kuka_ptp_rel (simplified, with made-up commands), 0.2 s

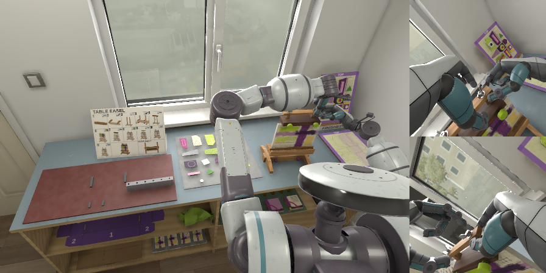R joints 70 47 -21 92 115 -42 35, 842 -243 361, 2 100 -4, 100 -2 3, 9, tips 23 38 152, 24 77 154, 9 56 78. L joints 140 12 -92 87 67 -69 65, 815 -211 407, 16 -5 -99, -94 30 -17, 43, tips 22 -15 150, 21 -103 152, 9 -54 92. Torso joints 383. Base. Camera -215 347 1112, 75 0 -67, 2 -100 2

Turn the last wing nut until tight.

R: GRIP(0.0)
L: PTP_REL {A1 0.09, A2 -1.13, A3 -0.08, A4 -1.48, A5 0.41, A6 -2.23, A7 2.35}
L: GRIP(30.6)
L: SET_thumb({thumb_x 1.3, thumb_y -6.4, thumb_z -9.6})
L: SET_index({index_x 2.3, index_y 6.8, index_z -10.3})
